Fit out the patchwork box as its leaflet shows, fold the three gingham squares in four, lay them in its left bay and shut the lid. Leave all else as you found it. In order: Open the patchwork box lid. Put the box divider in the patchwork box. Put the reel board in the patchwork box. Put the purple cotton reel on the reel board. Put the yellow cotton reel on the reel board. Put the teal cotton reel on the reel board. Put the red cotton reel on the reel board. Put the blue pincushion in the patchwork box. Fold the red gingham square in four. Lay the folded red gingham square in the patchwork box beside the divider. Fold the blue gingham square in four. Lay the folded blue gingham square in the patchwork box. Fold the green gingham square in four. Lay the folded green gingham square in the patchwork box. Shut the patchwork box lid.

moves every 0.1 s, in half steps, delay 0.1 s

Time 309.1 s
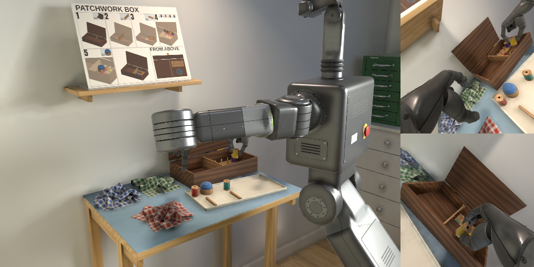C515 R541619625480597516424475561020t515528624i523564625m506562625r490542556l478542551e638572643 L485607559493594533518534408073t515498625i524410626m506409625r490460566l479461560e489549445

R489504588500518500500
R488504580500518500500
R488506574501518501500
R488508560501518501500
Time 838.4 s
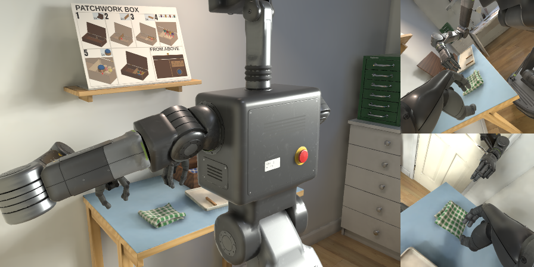C515 R481625548493600495420492440027t514526624i524568626m506568625r490540566l479539559e575600569 L437617499519597515423524440040t515481624i524426625m506425625r490460566l479461559e419568405

R460512460503500494500 L468494481
R462512462503500494500 L477496484
R462514462504500496500 L481498488
R460514460504500496500 L488498492
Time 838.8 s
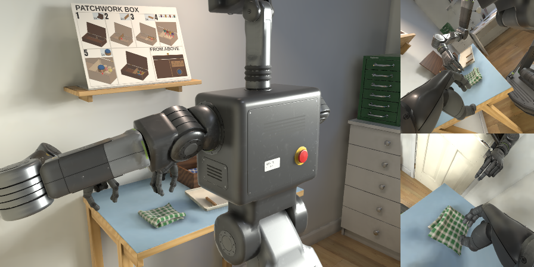C515 R471628539498600498420497440027t514526624i524568626m506568625r490540566l479539559e565601566 L430617495519597515423524440040t515481624i524426625m506425625r490460566l479461559e420565403

R460514460505500494500t501500500 L493498496
R461514463505500494500
R465512467504500496500
R472510471503500497500 L503498500
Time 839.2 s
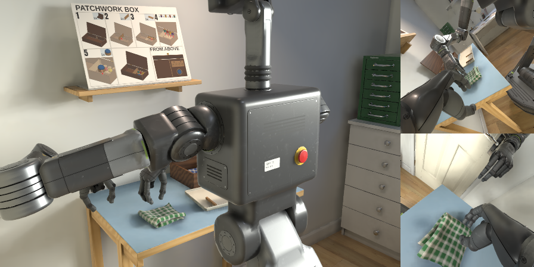C515 R463631532502600501420502440027t515526624i524568626m506568625r490540566l479539559e554601562 L428617494519597515424524440040t515481624i524426625m506425625r490460566l479461559e420565403

R479508478
R487506485503500500500
R493502490
R498500496
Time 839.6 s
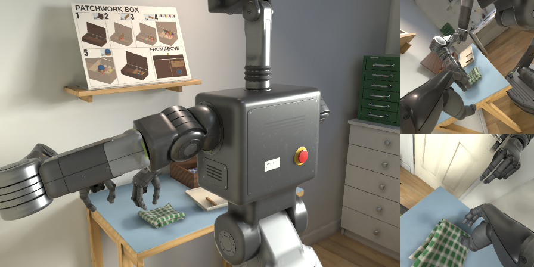C515 R458634526504600503420505440027t515526624i524568626m506568625r490540566l479539559e548601559 L428617494519597515423524440040t515481624i524426625m506425625r490460566l479461559e420565403

hold
hold
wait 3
R503498503 L504496501
hold
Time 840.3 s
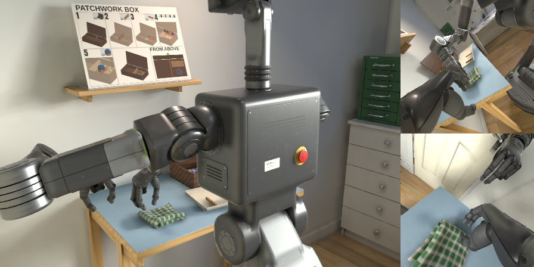C515 R458634526504600503420505440027t515526624i524568626m506568625r490540566l479539559e547601558 L428617494519597515423524440040t515481624i524426625m506425625r490460566l479461559e420565403

hold
hold
R501504499
R501510499
R500516497
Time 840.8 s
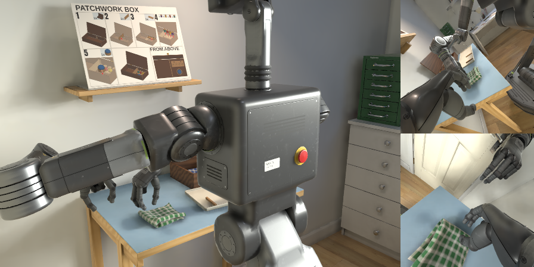C515 R458634526504600503420505440027t515526624i524568626m506568625r490540566l479539559e547601558 L428616494519597515423524440040t515481624i524426625m506425625r490460566l479461559e420565403

R499520499
R499522499
R499522499
R500518497
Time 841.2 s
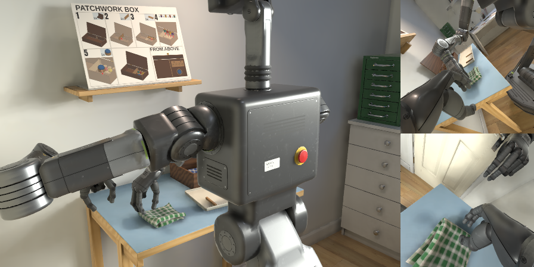C515 R457639526504600503420505440027t515526624i524568626m506568625r490540566l479539559e548602557 L428617494519597515423524440040t515481624i524426625m506425625r490460566l479461559e420565403

R501512499
R501508499
R501506501
R501506501
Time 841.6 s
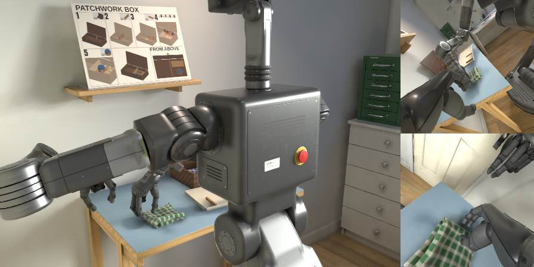C515 R457642526504600503420505440027t515526624i524568626m506568625r490540566l479539559e548603556 L428617494519597515423524440040t515481624i524426625m506425625r490460566l479461559e420565403

R501508501
R503508500
R503508500
R503508500
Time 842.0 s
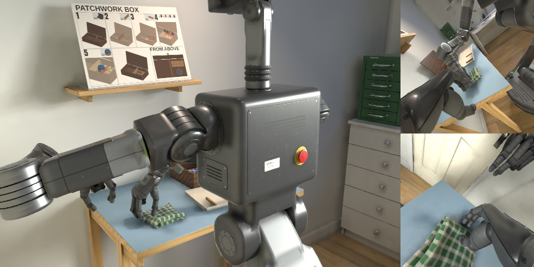C515 R457644526504600503420505440027t515526624i524568626m506568625r490540566l479539559e548604555 L428617494519597515423524440040t515481624i524426625m506425625r490460566l479461559e420565403

R501508501
R501506501
R503504500
R503502500
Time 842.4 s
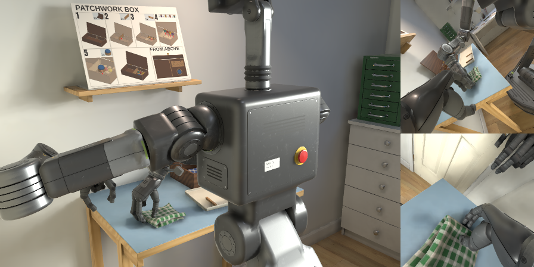C515 R457646526504600503420505440027t515526624i524568626m506568625r490540566l479539559e548605555 L428616494519597515423524440040t515481624i524426625m506425625r490460566l479461559e420565403

hold
Ri499500500
hold
Rt500502500i500498500m500498500
Rt500505499
R503500503t501511498i500495499m500496499r500500497l500500498
Rt501516496i499491498m500493498l500500497
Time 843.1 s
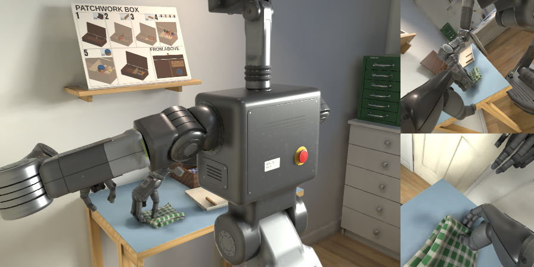C515 R457646526504600503420505440023t515529624i524567625m506566625r490540566l479539559e548605555 L428617494519597515423524440040t515481624i524426625m506425625r490460566l479461559e420565403

Rt501510497i499494498m500495498r500500497l501500497
Rt501510496i499494498m500494498r500500497l501501497
R504498501t500505499r500500497
Rt500502500i500498500m500498500r500500497l500500498
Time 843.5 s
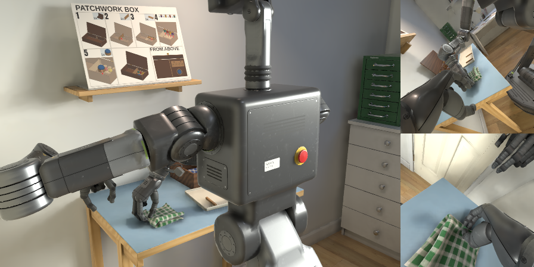C515 R457646526504600503420505440003t517541620i523559623m506560623r490540562l479539556e549605555 L428617494519597515423524440040t515481624i524426625m506425625r490460566l479461559e420565403

Rt500502500i500498500r500500497l500500498
Rt500504499i500496500m499497500l500500498
R501498501r500501498l500501498
Rt500502500m500498500r500501498
